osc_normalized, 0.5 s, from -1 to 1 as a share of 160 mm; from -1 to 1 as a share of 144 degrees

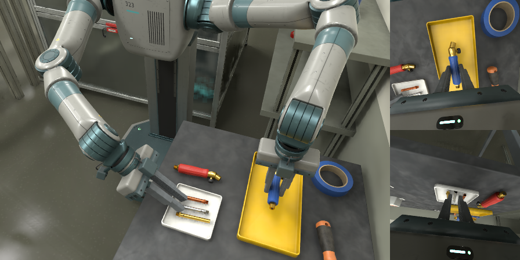R 683 334 29, -5 73 -68, -100 -7 0, 19. L 583 562 63, -8 5 -100, 1 100 5, 26. Camera 1050 453 680, -69 -17 -70, -30 95 5

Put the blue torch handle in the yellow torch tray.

[0.000, 0.000, 0.000, 0.000, 0.000, 0.000, 0.79, 0.000, 0.000, 0.000, 0.000, 0.000, 0.000, 0.74]
